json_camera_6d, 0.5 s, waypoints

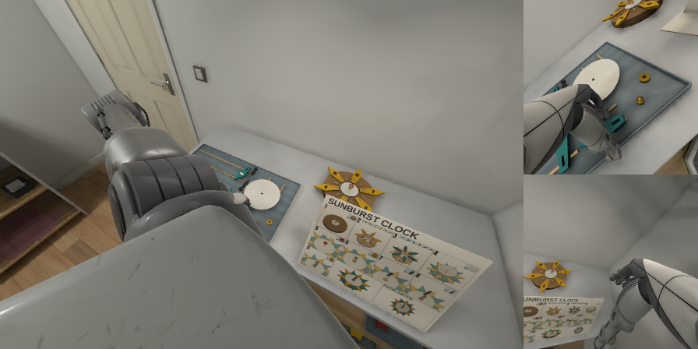R 338 1 201, 0 65 76, 85 -40 34, 104, tips 9 -10 133, 25 112 135, 7 113 135, -11 113 131. L -93 181 832, -8 78 63, -60 46 -65, 18, tips 16 -26 122, 17 -74 123, 7 -47 80, -11 -44 72. Base. Head 59 50. Camera 1619, 0 -65 -76
{"right": {"position": [0.338, 0.001, 0.201], "rotation": [-0.522, -0.650, 0.552, 0.853, -0.398, 0.338], "gripper": 0.104, "thumb": [0.009, -0.010, 0.133], "index": [0.025, 0.112, 0.135], "middle": [0.007, 0.113, 0.135], "ring": [-0.011, 0.113, 0.131]}, "left": {"position": [-0.093, 0.181, 0.832], "rotation": [0.795, 0.428, -0.430, -0.602, 0.463, -0.651], "gripper": 0.018, "thumb": [0.016, -0.026, 0.122], "index": [0.017, -0.074, 0.123], "middle": [0.007, -0.047, 0.080], "ring": [-0.011, -0.044, 0.072]}, "base": [0.000, 0.000, 0.000], "head": [1.022, 0.867]}

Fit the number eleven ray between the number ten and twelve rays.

{"right": {"position": [0.337, 0.000, 0.201], "rotation": [-0.522, -0.650, 0.552, 0.853, -0.399, 0.337], "gripper": 0.104, "thumb": [0.009, -0.010, 0.133], "index": [0.025, 0.112, 0.135], "middle": [0.007, 0.113, 0.135], "ring": [-0.011, 0.113, 0.131]}, "left": {"position": [-0.093, 0.181, 0.833], "rotation": [0.795, 0.428, -0.430, -0.601, 0.462, -0.652], "gripper": 0.000, "thumb": [0.017, -0.033, 0.122], "index": [0.019, -0.066, 0.122], "middle": [0.007, -0.047, 0.077], "ring": [-0.011, -0.044, 0.069]}, "base": [0.000, 0.000, -0.001], "head": [1.022, 0.867]}
